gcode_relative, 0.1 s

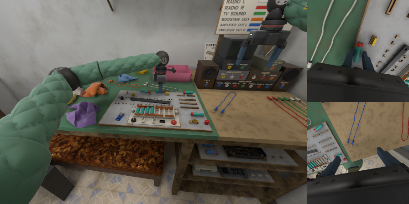R 727 -307 1087, 0 0 -100, 0 -100 0, 110. L 826 111 851, 0 0 -100, -98 -21 0, 26. Base. Camera 149 17 1231, 80 17 -57, 21 -98 0

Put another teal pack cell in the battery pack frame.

T2 G91 G1 X0.0 Y0.0 Z0.0 A0.0 B0.0 C0.0 S0.0
